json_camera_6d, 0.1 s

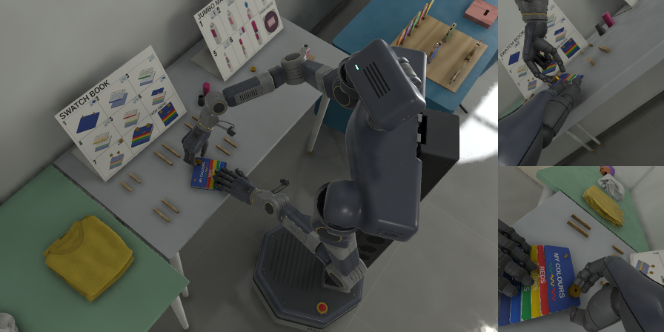R -186 -30 1615, -5 50 86, -68 62 -39, 30, tips 16 26 124, 25 73 126, 6 69 126, -10 40 66, -21 39 59. L -44 95 1635, -32 28 91, 70 71 2, 30, tips 55 -104 74, 27 -144 97, 5 -153 102, -17 -145 97, -40 -123 85. Base. Camera 2226, 5 -50 -87
{"right": {"position": [-0.186, -0.030, 1.615], "rotation": [0.731, 0.607, -0.312, -0.681, 0.616, -0.395], "gripper": 0.030, "thumb": [0.016, 0.026, 0.124], "index": [0.025, 0.073, 0.126], "middle": [0.006, 0.069, 0.126], "ring": [-0.010, 0.040, 0.066], "little": [-0.021, 0.039, 0.059]}, "left": {"position": [-0.044, 0.095, 1.635], "rotation": [0.642, -0.642, 0.420, 0.699, 0.715, 0.024], "gripper": 0.030, "thumb": [0.055, -0.104, 0.074], "index": [0.027, -0.144, 0.097], "middle": [0.005, -0.153, 0.102], "ring": [-0.017, -0.145, 0.097], "little": [-0.040, -0.123, 0.085]}, "base": [0.000, 0.000, 0.000]}

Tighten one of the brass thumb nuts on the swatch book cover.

{"right": {"position": [-0.204, -0.020, 1.610], "rotation": [0.726, 0.613, -0.311, -0.686, 0.615, -0.389], "gripper": 0.026, "thumb": [0.016, 0.027, 0.125], "index": [0.023, 0.067, 0.126], "middle": [0.006, 0.066, 0.124], "ring": [-0.010, 0.040, 0.065], "little": [-0.021, 0.039, 0.059]}, "left": {"position": [-0.039, 0.110, 1.651], "rotation": [0.631, -0.659, 0.410, 0.739, 0.671, -0.061], "gripper": 0.015, "thumb": [0.055, -0.104, 0.074], "index": [0.027, -0.144, 0.097], "middle": [0.002, -0.138, 0.116], "ring": [-0.014, -0.125, 0.115], "little": [-0.040, -0.123, 0.085]}, "base": [0.000, 0.000, 0.000]}
